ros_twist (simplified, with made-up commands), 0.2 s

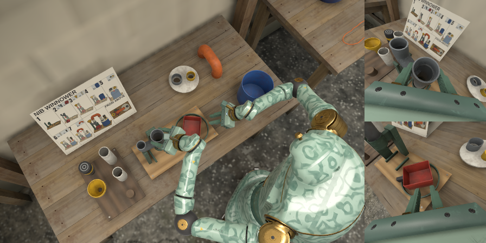R 513 -131 115, 63 33 -71, 44 -90 -2, 24. L 661 111 251, 80 9 -59, 12 -99 1, 59. Base. Camera 376 373 1495, 17 -29 -94, -85 -53 0

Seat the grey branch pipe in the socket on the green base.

right_twist: {linear: {x: 0.000, y: 0.000, z: 0.000}, angular: {x: 0.00, y: 0.00, z: 0.00}}
right_gripper: {position: 0.024}
left_twist: {linear: {x: 0.002, y: -0.002, z: -0.026}, angular: {x: 0.00, y: 0.00, z: 0.00}}
left_gripper: {position: 0.044}
cmd_vel: {linear: {x: 0.000, y: 0.000}, angular: {z: 0.00}}
